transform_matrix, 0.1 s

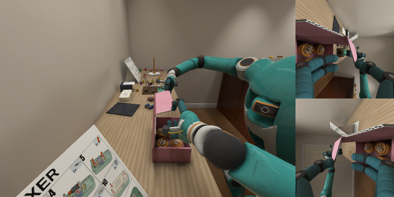R 541 -104 221, 27 93 -24, 7 -27 -96, 36, tips 0 -31 130, 12 22 131, -12 22 131. L 539 110 223, 29 -93 -23, -7 -26 96, 35, tips 0 30 129, 12 -22 131, -12 -22 131. Base. Camera 605 532 479, 4 -91 -40, -100 -3 -3
right matrix: 0.959 0.068 0.274 0.541 -0.247 -0.270 0.931 -0.104 0.137 -0.960 -0.243 0.221; gripper: 0.036; thumb: 0.000 -0.031 0.130; index: 0.012 0.022 0.131; middle: -0.012 0.022 0.131
left matrix: 0.954 -0.068 0.294 0.539 0.267 -0.263 -0.927 0.110 0.140 0.962 -0.232 0.223; gripper: 0.035; thumb: 0.000 0.030 0.129; index: 0.012 -0.022 0.131; middle: -0.012 -0.022 0.131
base: 0.000 0.000 0.000

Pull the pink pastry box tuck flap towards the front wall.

right matrix: 0.970 -0.040 0.239 0.534 -0.242 -0.220 0.945 -0.132 0.015 -0.975 -0.223 0.233; gripper: 0.039; thumb: 0.000 -0.033 0.131; index: 0.012 0.024 0.131; middle: -0.012 0.023 0.131
left matrix: 0.965 0.044 0.259 0.531 0.262 -0.218 -0.940 0.138 0.015 0.975 -0.222 0.235; gripper: 0.036; thumb: 0.000 0.028 0.130; index: 0.012 -0.024 0.131; middle: -0.012 -0.023 0.130
